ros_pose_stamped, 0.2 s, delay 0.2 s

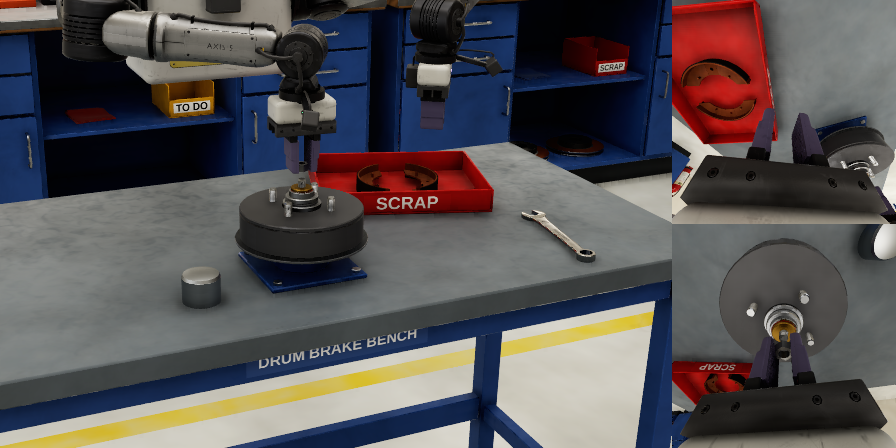R 600 -42 177, 0 0 -100, -9 -100 0, 18. L 492 248 188, 0 0 -100, 84 -54 0, 25. Base. Camera 2049 -641 682, -85 39 -36, 41 91 1
right_pose: {position: {x: 0.6002, y: -0.0422, z: 0.1770}, orientation: {x: 0.999, y: -0.043, z: 0.000, w: 0.001}}
right_gripper: {position: 0.0180}
left_pose: {position: {x: 0.4923, y: 0.2481, z: 0.1883}, orientation: {x: 0.877, y: 0.481, z: 0.000, w: 0.001}}
left_gripper: {position: 0.0251}
base: {forward: 0.0000, left: 0.0000, turn_left: 0.000}

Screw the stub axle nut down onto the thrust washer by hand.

right_pose: {position: {x: 0.6009, y: -0.0415, z: 0.1664}, orientation: {x: 0.999, y: -0.043, z: 0.000, w: 0.001}}
right_gripper: {position: 0.0000}
left_pose: {position: {x: 0.4923, y: 0.2480, z: 0.1883}, orientation: {x: 0.877, y: 0.481, z: 0.000, w: 0.001}}
base: {forward: 0.0001, left: 0.0000, turn_left: 0.000}
